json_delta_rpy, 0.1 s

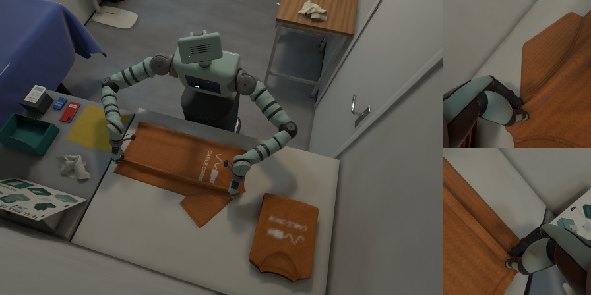R 602 -314 32, -1 0 -100, 100 0 -1, 0, tips 12 30 105, 18 41 105, 3 42 105. L 605 296 32, -1 0 -100, -100 0 1, 0, tips 13 -30 105, 18 -42 105, 3 -42 106. Base. Camera 950 333 1315, -40 -11 -91, -28 96 1

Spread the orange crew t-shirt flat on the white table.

{"right": {"position": {"x": -5.0, "y": 0.0, "z": 8.0}, "rotation": {"roll": -0.1, "pitch": 0.2, "yaw": 0.0}}, "left": {"position": {"x": -3.8, "y": 0.1, "z": 8.2}}}
